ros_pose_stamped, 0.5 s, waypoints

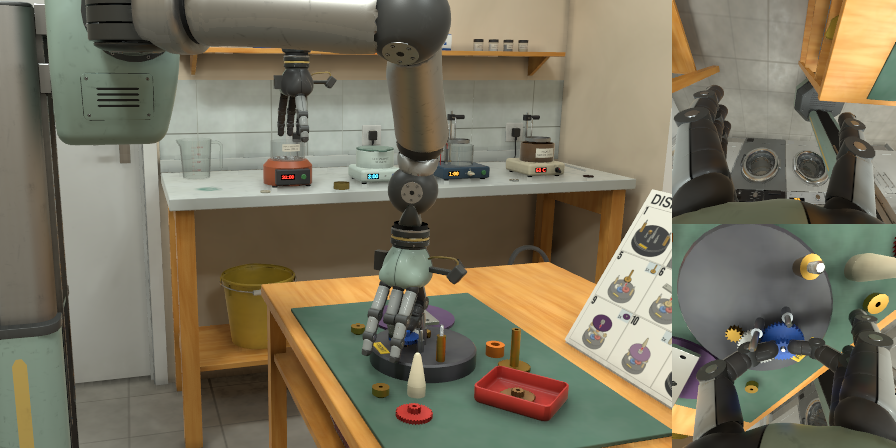R 462 -217 902, -5 -4 -100, -74 -67 6, 9, tips 0 -15 128, 23 78 145, 0 11 130, -23 80 144. L 441 429 1165, 0 0 -100, 0 -100 0, 126, tips 0 76 145, 23 -74 147, 0 -74 147, -23 -74 147. Base. Camera 59 -1200 1320, 28 94 -22, 96 -28 1
right_pose: {position: {x: 0.4618, y: -0.2172, z: 0.9020}, orientation: {x: 0.915, y: -0.404, z: -0.014, w: 0.025}}
right_gripper: {position: 0.0088}
right_thumb: {thumb_x: 0.0000, thumb_y: -0.0151, thumb_z: 0.1279}
right_index: {index_x: 0.0230, index_y: 0.0784, index_z: 0.1453}
right_middle: {middle_x: 0.0000, middle_y: 0.0114, middle_z: 0.1300}
right_ring: {ring_x: -0.0230, ring_y: 0.0799, ring_z: 0.1445}
left_pose: {position: {x: 0.4407, y: 0.4293, z: 1.1653}, orientation: {x: 1.000, y: 0.000, z: -0.001, w: 0.001}}
left_gripper: {position: 0.1261}
left_thumb: {thumb_x: 0.0000, thumb_y: 0.0757, thumb_z: 0.1449}
left_index: {index_x: 0.0230, index_y: -0.0741, index_z: 0.1465}
left_middle: {middle_x: 0.0000, middle_y: -0.0741, middle_z: 0.1465}
left_ring: {ring_x: -0.0230, ring_y: -0.0741, ring_z: 0.1465}
base: {forward: 0.0000, left: 0.0000, turn_left: 0.000}

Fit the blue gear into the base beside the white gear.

right_pose: {position: {x: 0.4614, y: -0.2172, z: 0.9024}, orientation: {x: 0.914, y: -0.404, z: -0.014, w: 0.025}}
right_gripper: {position: 0.0125}
right_thumb: {thumb_x: 0.0000, thumb_y: -0.0174, thumb_z: 0.1281}
right_index: {index_x: 0.0230, index_y: 0.0783, index_z: 0.1453}
right_middle: {middle_x: 0.0000, middle_y: 0.0135, middle_z: 0.1299}
right_ring: {ring_x: -0.0230, ring_y: 0.0809, ring_z: 0.1445}
left_pose: {position: {x: 0.4406, y: 0.4293, z: 1.1652}, orientation: {x: 1.000, y: 0.000, z: 0.000, w: 0.000}}
